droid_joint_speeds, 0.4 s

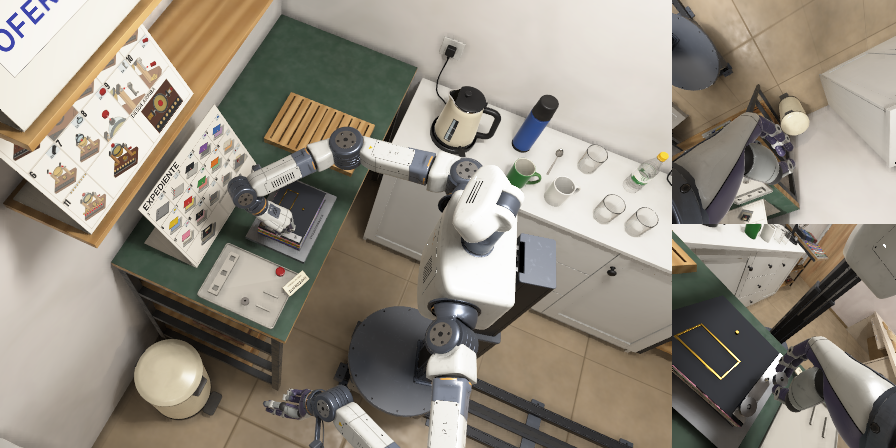R joints 80 15 -93 51 109 -109 -141, 558 -130 118, 0 1 -100, -100 1 0, 17, tips 15 32 124, 24 63 125, 6 63 125, -10 43 56, -22 42 51. L joints 46 95 -72 131 46 -43 -125, 463 403 160, 95 -3 -31, 31 1 95, 10, tips 15 -34 124, 24 -59 125, 7 -60 125, -10 -40 66, -21 -39 59. Torso joints 778. Camera 398 645 1703, -1 -46 -89, -98 -17 10

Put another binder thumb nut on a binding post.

[-0.01, 0.02, -0.03, 0.04, -0.08, -0.02, -0.15, 0.99, -0.001, -0.003, 0.000, -0.002, 0.001, 0.000, -0.001, 0.000, -0.001, 0.000, 0.000, 0.000, 0.000, 0.000, 0.000, 0.00, 0.00, 0.00, 0.00, 0.00, 0.00, 0.00, 0.90, 0.000, 0.000, 0.000, 0.000, 0.000, 0.000, 0.000, 0.000, 0.000, 0.000, 0.000, 0.000, 0.000, 0.000, 0.000, 0.000]
